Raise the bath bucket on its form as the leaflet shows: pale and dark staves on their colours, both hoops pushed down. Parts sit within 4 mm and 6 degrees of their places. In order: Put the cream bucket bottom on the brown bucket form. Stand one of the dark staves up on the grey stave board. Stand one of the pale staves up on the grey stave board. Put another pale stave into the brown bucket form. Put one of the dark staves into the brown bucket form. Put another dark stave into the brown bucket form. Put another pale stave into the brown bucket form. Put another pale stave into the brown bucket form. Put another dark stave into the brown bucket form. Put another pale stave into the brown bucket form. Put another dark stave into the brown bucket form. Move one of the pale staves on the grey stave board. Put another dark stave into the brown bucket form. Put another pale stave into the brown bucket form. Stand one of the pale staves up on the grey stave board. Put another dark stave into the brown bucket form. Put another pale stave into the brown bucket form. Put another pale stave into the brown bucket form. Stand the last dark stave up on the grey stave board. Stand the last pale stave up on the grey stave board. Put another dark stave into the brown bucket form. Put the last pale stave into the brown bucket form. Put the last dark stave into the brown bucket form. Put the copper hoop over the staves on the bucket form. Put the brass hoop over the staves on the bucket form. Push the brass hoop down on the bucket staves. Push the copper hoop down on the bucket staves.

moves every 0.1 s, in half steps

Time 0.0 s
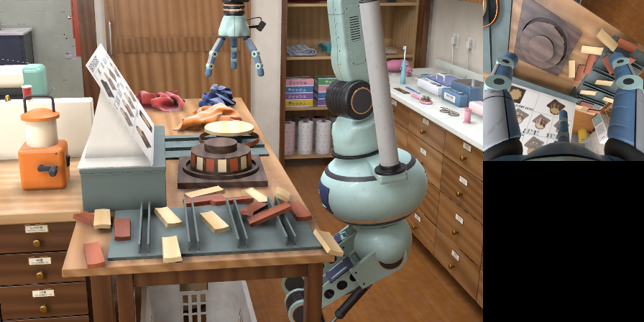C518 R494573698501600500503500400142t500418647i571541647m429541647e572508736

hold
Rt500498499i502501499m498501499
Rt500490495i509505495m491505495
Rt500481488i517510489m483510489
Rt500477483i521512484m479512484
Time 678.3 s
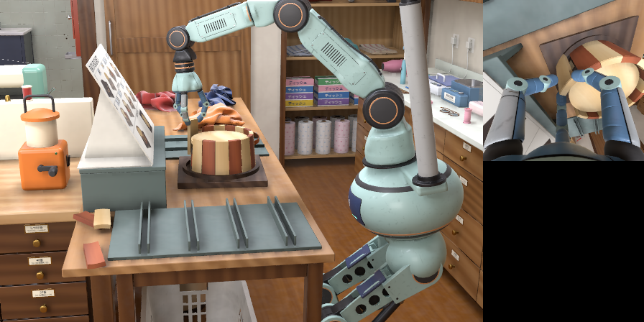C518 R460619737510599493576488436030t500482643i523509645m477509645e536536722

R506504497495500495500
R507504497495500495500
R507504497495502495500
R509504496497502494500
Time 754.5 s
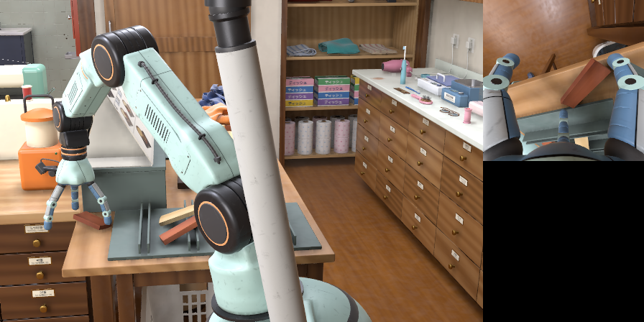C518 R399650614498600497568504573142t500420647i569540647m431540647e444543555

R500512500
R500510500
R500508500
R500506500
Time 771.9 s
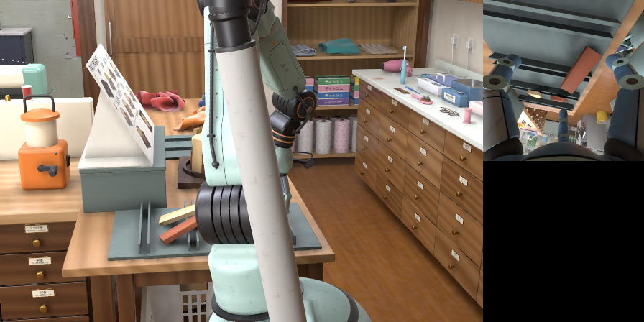C518 R509633597470595507474499404139t500422646i567538647m433539646e495513538

hold
B499500500
B494499500
B485498500
B475497500
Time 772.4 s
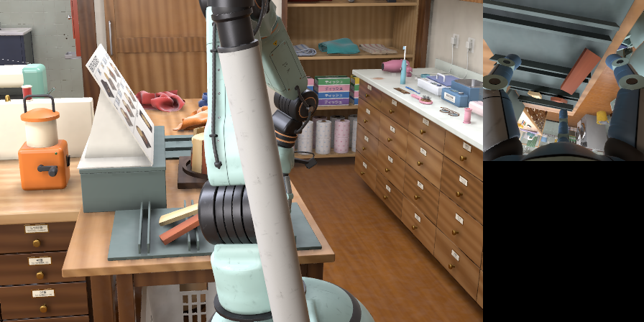C518 R511633597470595507474499404139t500422646i567538647m433539646e497513538

B466497500
B457496500
B450495500
B444494500
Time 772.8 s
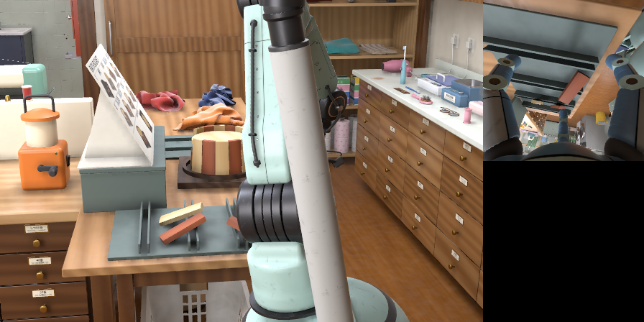C518 R529633599470595507474499404139t500422646i567538647m433539646e515513540

B439493500
B435493499
B433493499
B432493500
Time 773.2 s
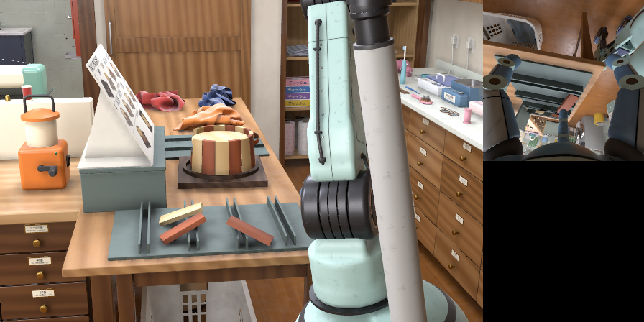C518 R557633602470595507474499404139t500422646i567538647m433539646e543513544

B431493500
B434493500
B437493500
B440493500
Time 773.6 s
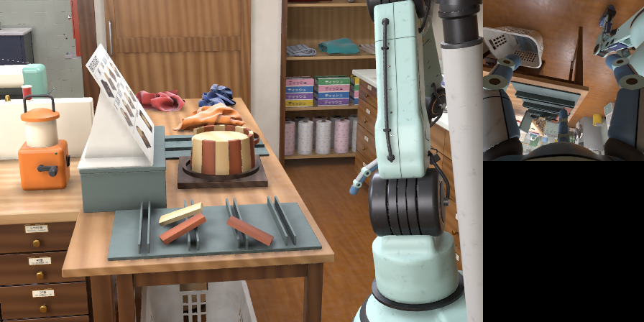C518 R586633606470595507474499404139t500422646i567538647m433539646e572513547

B444494500
B452495500
B460496500
B468497500
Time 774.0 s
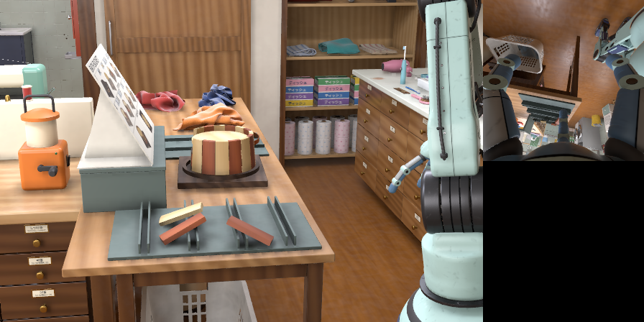C518 R608633608469595507474499404139t500422646i567538647m433539646e593513550

B476497500
B485498500
hold
B499498500
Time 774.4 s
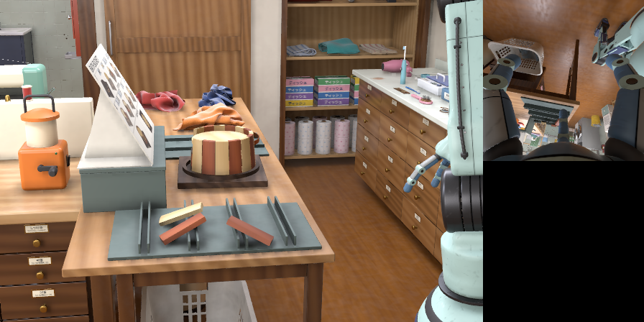C518 R615633609469595507474499404139t500422646i567538647m433539646e601513551

B498495500
B496490500
B494486500
B492482500
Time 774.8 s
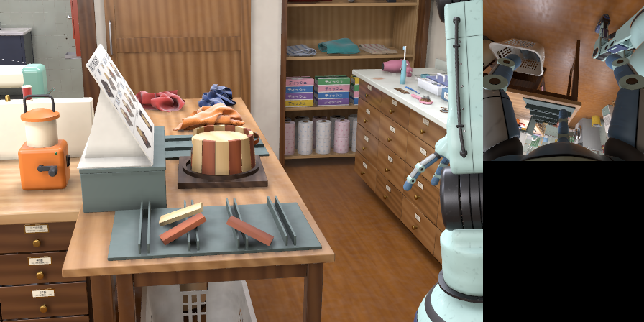C518 R616633614470595507474499404139t500422646i567538647m433539646e603513556

B491479500
B489476500
B488473500
B487471500
